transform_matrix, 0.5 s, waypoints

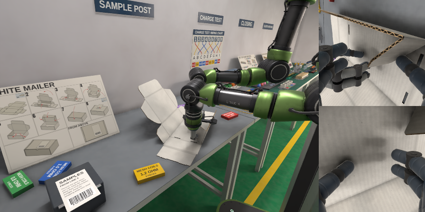R 422 -22 33, 0 44 -90, -2 90 44, 51, tips 0 -33 145, 12 34 147, -12 34 147. L 371 51 65, 1 -77 -64, -1 64 -77, 66, tips 0 43 145, 12 -41 146, -12 -41 146. Base. Camera 223 739 432, 41 -83 -37, -89 -45 0
right matrix: -1.000 -0.022 -0.003 0.422 -0.021 0.898 0.439 -0.022 -0.007 0.439 -0.898 0.033; gripper: 0.051; thumb: 0.000 -0.033 0.145; index: 0.012 0.034 0.147; middle: -0.012 0.034 0.147
left matrix: -1.000 -0.009 0.008 0.371 -0.012 0.644 -0.765 0.051 0.002 -0.765 -0.644 0.065; gripper: 0.066; thumb: 0.000 0.043 0.145; index: 0.012 -0.041 0.146; middle: -0.012 -0.041 0.146
base: 0.000 0.000 0.000

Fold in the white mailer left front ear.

right matrix: -1.000 -0.023 -0.009 0.420 -0.024 0.885 0.464 -0.022 -0.003 0.464 -0.886 0.020; gripper: 0.081; thumb: 0.000 -0.063 0.144; index: 0.012 0.035 0.147; middle: -0.012 0.035 0.147
left matrix: -1.000 -0.010 0.009 0.357 -0.013 0.640 -0.768 0.025 0.002 -0.768 -0.640 0.049; thumb: 0.000 0.041 0.146
